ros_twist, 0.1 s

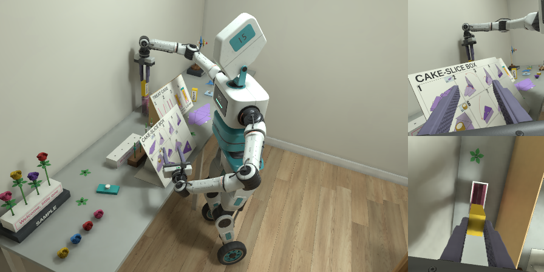R 464 -581 264, 0 0 -100, -78 62 0, 30. L 422 138 223, 0 -100 7, -100 0 0, 64. Base. Camera 692 1330 1175, -28 -77 -57, -96 27 10

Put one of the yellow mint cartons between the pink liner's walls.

right_twist: {linear: {x: -0.023, y: -0.031, z: -0.041}, angular: {x: 0.00, y: 0.00, z: 0.00}}
right_gripper: {position: 0.029}
left_twist: {linear: {x: 0.000, y: 0.000, z: 0.000}, angular: {x: 0.00, y: 0.00, z: 0.00}}
left_gripper: {position: 0.064}
cmd_vel: {linear: {x: 0.000, y: 0.000}, angular: {z: 0.00}}
